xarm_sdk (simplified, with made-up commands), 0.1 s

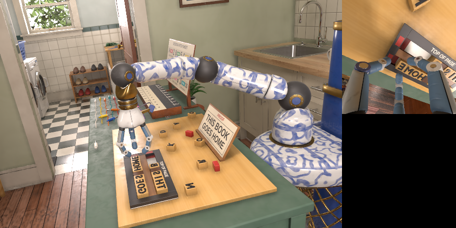R 634 22 62, 0 1 -100, -5 100 1, 42, tips 0 -29 147, 25 15 146, -25 15 147. Base. Camera 645 862 480, -16 -92 -35, -97 21 -11
arm.set_servo_cartesian([633.5, 22.4, 61.7, 179.6, 0.1, -177.1])
arm.set_gripper_position(253)
arm.move_thumb(0.0, -28.9, 146.8)
arm.move_index(25.0, 14.7, 146.3)
arm.move_middle(-25.3, 15.0, 146.6)
base.move(0.0, 0.0, 0.0)

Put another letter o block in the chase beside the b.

arm.set_servo_cartesian([603.9, -11.6, 69.1, 180.0, 0.1, -174.8])
arm.set_gripper_position(275)
arm.move_thumb(0.0, -30.8, 146.8)
arm.move_index(27.0, 15.7, 146.3)
arm.move_middle(-26.4, 15.6, 146.6)
base.move(-0.1, -0.1, 0.0)
